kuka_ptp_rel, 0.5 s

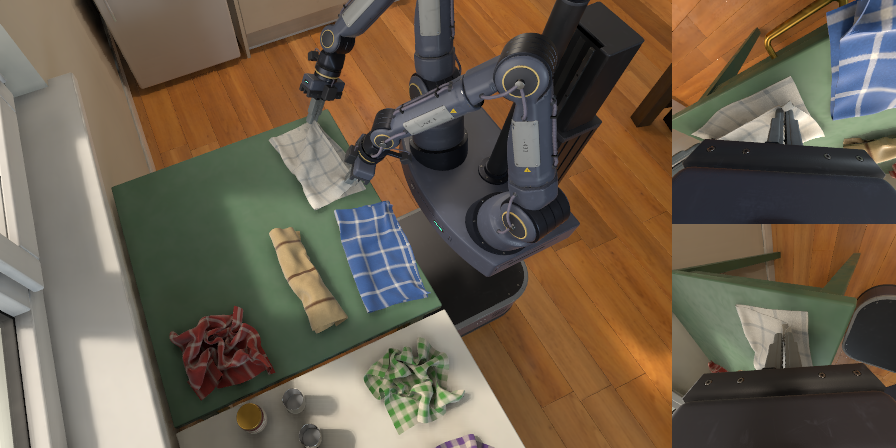R joints 90 0 48 130 34 29 -169, 349 -351 841, 49 23 -84, -86 -3 -51, 3. L joints -81 45 -35 112 12 24 7, 343 -129 838, 31 -21 -93, 57 82 0, 2. Torso joints 404. Base. Camera 651 490 1867, -19 -44 -88, -90 44 -3

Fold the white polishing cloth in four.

R: PTP_REL {A1 0.45, A2 0.59, A3 -0.48, A4 0.57, A5 2.00, A6 -0.50, A7 -3.30}
R: GRIP(5.8)
L: PTP_REL {A1 -0.27, A2 0.25, A3 0.19, A4 0.44, A5 0.15, A6 -0.58, A7 0.29}
L: GRIP(0.0)
